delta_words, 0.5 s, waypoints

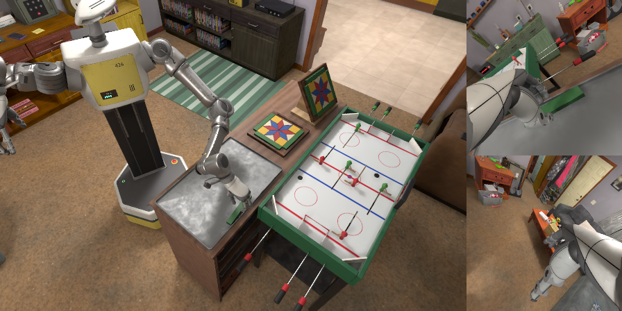R -734 692 650, 0 100 0, 5 0 -100, 104, tips 9 -10 133, 25 112 135, 7 113 135, -11 113 131. L 25 1083 611, 2 100 -1, -85 2 52, 32, tips 15 -27 134, 26 -75 135, 7 -75 135, -10 -43 71. Base. Camera 1129, 0 77 64, 100 0 0

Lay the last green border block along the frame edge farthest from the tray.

R right 0 L right 1 down 13 near 1 tipaway 0 close 1t500500500i500500500m500501500r500500500 B500500500
